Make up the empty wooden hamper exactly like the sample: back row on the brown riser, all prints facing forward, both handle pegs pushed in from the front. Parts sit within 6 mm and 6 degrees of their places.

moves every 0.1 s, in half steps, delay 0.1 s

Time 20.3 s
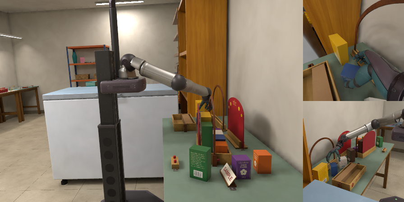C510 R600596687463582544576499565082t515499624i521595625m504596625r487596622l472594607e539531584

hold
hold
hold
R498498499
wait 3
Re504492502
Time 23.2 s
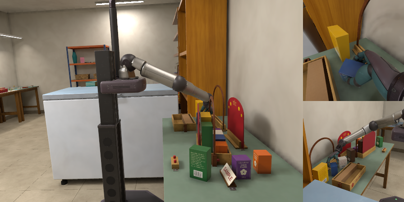C510 R598608689462582543575500566053t515512625i521580626m504581625r487581622l473580609e540533590

hold
Rt500511499i500493500m500496500
Rt500510500i500494500m500497500
Ri500495500
R498492499t500508499l500501500
R496462498500504500500t500508499i500496499
R491426500500508500500
R477394502501518498500
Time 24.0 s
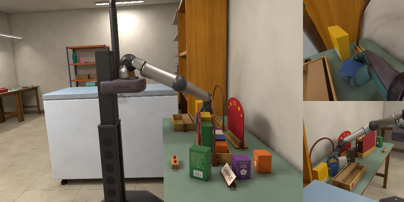C510 R598605689462582543576501565054t515511624i521580625m504580625r487581622l473581609e541529587

R458384504500526500500t501509500e526350455
R445398504500530500500t501510500i500495500e527324482
R442418505499528502500t501510499
R438432508501526503500t501511499
R430442511501528503500e492274645
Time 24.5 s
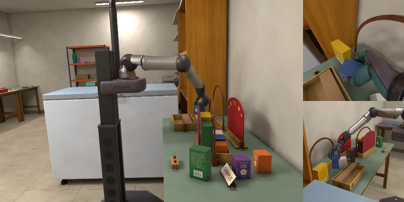C510 R589583691472582549587500549053t515512625i521580625m504580625r487581622l473581609e546488587

R421450511502532501500t501510499
R415462510500534500500t501509499
R402482510500538500500
R389508513498542499500
R385538513498542499500
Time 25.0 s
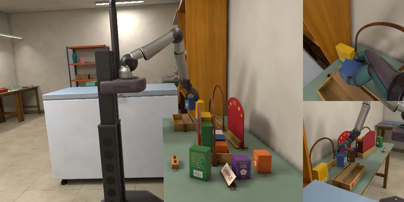C510 R569575695484581556597501525053t515512624i521580625m504580625r487581622l473581609e536454626

R391558514498538499500
R408568511498532499500
R429564508498524499500
R456540503
Rt501508500
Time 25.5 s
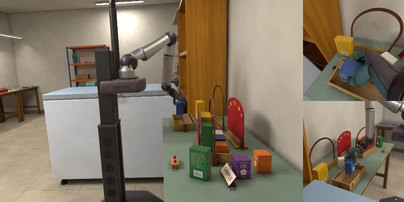C510 R550588698500582557600500499053t515512624i521580625m504580625r487581622l473581609e532463649

R494502499
hold
Rt501509499
Rt501510499
hold
hold
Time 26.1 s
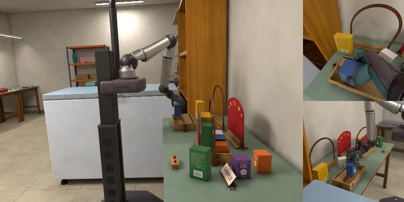C510 R548589698500582557600500499053t515512624i521580625m504580625r487580622l473581609e532464649

R498500499498500499500
R500506500
R499524502498498499500
R500542500
R499560497
R499566497t500508499
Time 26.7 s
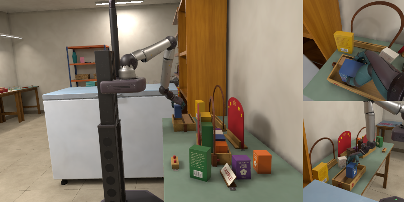C510 R549595698500583556600500499053t515512624i521580625m504580625r487580622l473581609e534471651

R497560496
R496546498
R496524498
hold
Rt501509500i500496500
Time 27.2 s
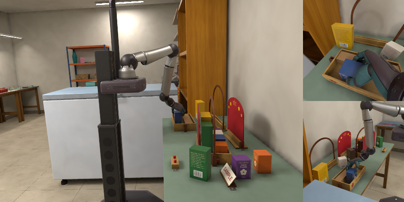C510 R549606699500583556600500499054t515511624i521580625m504580625r487580622l473581609e536480653

R499498497
hold
R499500497t501506500i500497500m500498500
Rt500502500i500499500m500499500r500499500
Rt500499500i500501500m500501500r500501500l500501500
Rt499497500i500503500m500504500r500504500l500503500
Rt499495500i500505500m500506500r500506500l500505500
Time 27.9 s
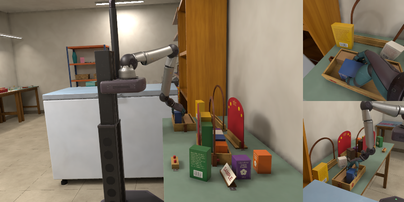C510 R549606698500583556600500499056t516510625i521581626m504581626r487581622l473582609e536480653

R498498499t499493500i500508500m500508500r500508500l500505500
Rt500496500m500505500l500504500
Rt500499500
Ri500501500l500502499
Rl500502499
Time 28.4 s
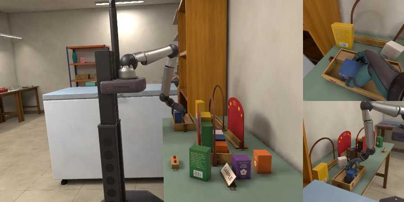C510 R549606698500583556600500499070t515504625i521589626m504589626r487589622l473589609e536480653

hold
Rl500500501
hold
Rl500501500
R499492497l500501500
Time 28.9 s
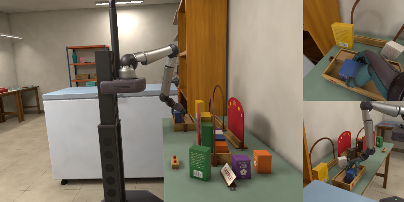C510 R549606698500583556600500499069t515504625i521589626m504589626r487589622l473589609e536480653

R499464497
R499430497500502500500e483430494
R503408493494506499500e464402501
R512408484488514497500t500494500i500506500m500507500r500507500l499506498
R534436465486522489500
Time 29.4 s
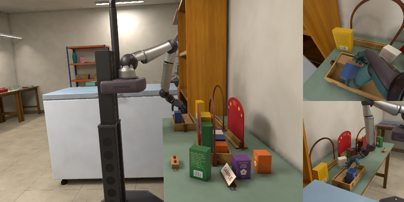C510 R550594698502584555600500497070t515504625i521589626m504589626r487590622l473591609e531465652

R552468447487528481500l500505498
R563494437490530475500
R564506435491532473500
R563512437489534477500
R563512439487538481500
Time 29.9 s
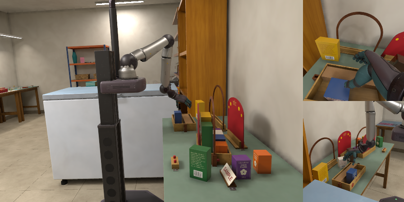C510 R563589685526586544596483476082t515498625i521595626m504595626r487596622l473597606e529465656

R563512439484540488500
R563512442484540492500
R564510444482538500500
R562510445480536506500
R554508453477530516500
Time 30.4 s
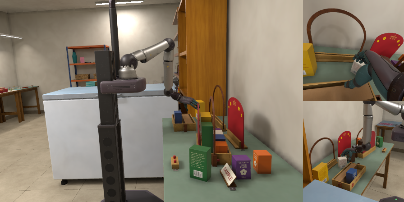C510 R579592672542588522583472451082t515498625i521595626m504595626r487596622l473597606e530470657

R544506464477524525500
R538502472478518532500
R534500476479516534500
R531500477478514536500
R531502477478512536500
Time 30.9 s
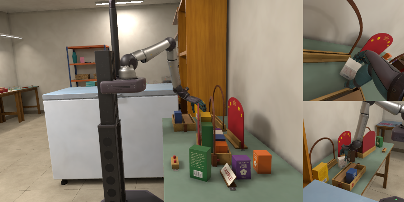C510 R588594663525597499579480442082t515498625i521595626m504595626r487596622l473597606e533468652

R530504479477510538500
R531504477479510539500
R532504475479510539500
R533504474480510537500
R530506474481508535500
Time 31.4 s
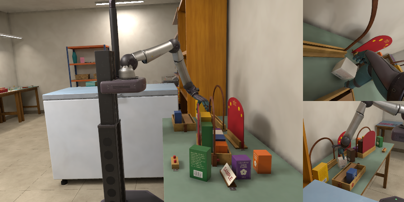C510 R595595658495598482577493437082t515498625i521595626m504595626r487596622l473597606e540476643

R526506479485506531500
R516504485490504520500
hold
hold
hold
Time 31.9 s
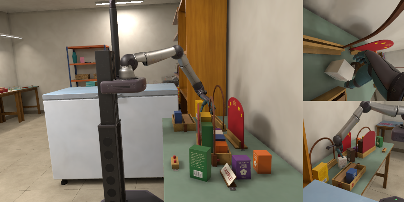C510 R599596654477594474575500434082t515498625i521595626m504595626r487596622l473597606e543483641

hold
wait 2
R496522494t500504500i500497500m500495500r500495500l500496502
R493546492
R492564489t500504500i500497500r500495500l500496502
R491560491t500503500i500497500m500498500
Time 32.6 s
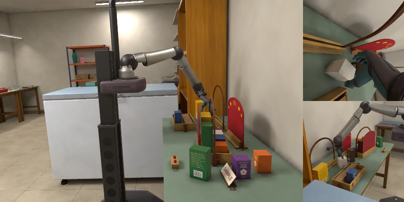C510 R598602654477594474575500434075t515502625i521592626m504591626r487592622l473593608e543488642

R493540492t500503500i500499500
Rt500501500i500498500
Rt500503500i500499500m500499500
R498498499t500503500i500497500m500495500r500495500l500496501
Rt500502500i500500499m500497500
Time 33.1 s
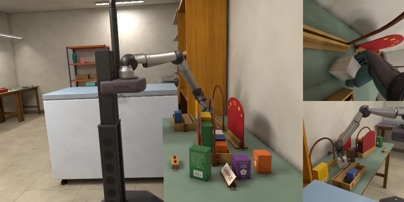C510 R598608653477594474575500434069t515505625i521590626m504589626r487590622l473591609e543492642

Rt500504500i500498500r500495500l499497500
Ri500496500m500495500r500496500l499501499
Rt500504500i500494500r500495500l499502499
Rt500503500m500495500r500496500l499503498
Rt500504500i500495500m500496500r500497500l499503498
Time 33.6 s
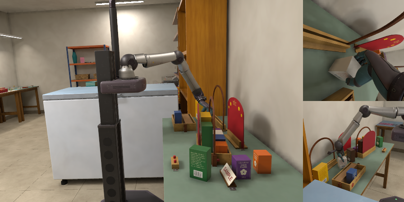C510 R598608653477594474575500434058t515510625i521584625m504582626r487582622l474582611e543492642

Ri500496500r501500500l499503498
Ri500498500m500499499r500499500l499496498
Rt500508499i500497500m500498499
Rt501513499i500495500m500497499r500498500l499497498
hold
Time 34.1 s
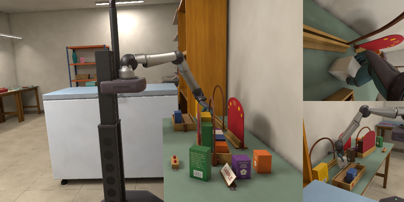C510 R598608653477594474575500434054t515512624i521581625m504581625r487581622l473578609e543492642

Rt500513498i500492499m500494499l500498500
Rr500498500
hold
Rt500511499i500494499
R498492499500502500500t500509500i500495500m500496500
R499470497500506500500i500496500
R499446497500510500500t499508500m500497500
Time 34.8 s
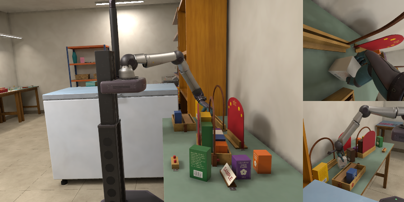C510 R598608653477594474575500434053t515512624i521580625m504580625r487580622l473576609e543492642

R500430496500520500500
R499428497500532500500t499508499i500496500e497470496
R499430497500540500500
R496434500500544500500
R485442499500546500500
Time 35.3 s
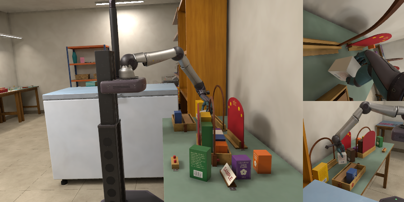C510 R598593653473594479559500419054t515512624i521580626m504580626r487580622l473576609e543485640

R472452502500546500500
R461462503500546500500
R453472506500544500500
R449480504499544502500
R447484504499546502500
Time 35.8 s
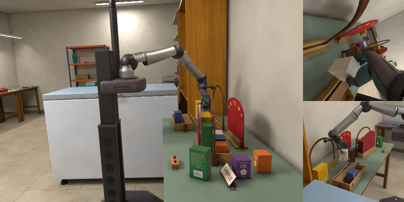C510 R590585654467594491527500404054t515512624i521580626m504580626r487580622l473576609e543482639

R449488504502546501500
R449490504502546501500
R448492506500544500500e502492492
R448492506499544502500e501492489
R449494504500546500500e503490490
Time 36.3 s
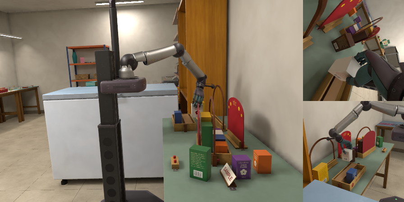C510 R579583656466594503491500400054t515512624i521580626m504580626r487580622l473576609e544479636

R449496504500546500500e504490478
R449496504500546500500e510496460
R448496506502544501500e514500453
R449498504502544501500e514504443
R448498506502546501500e515508436
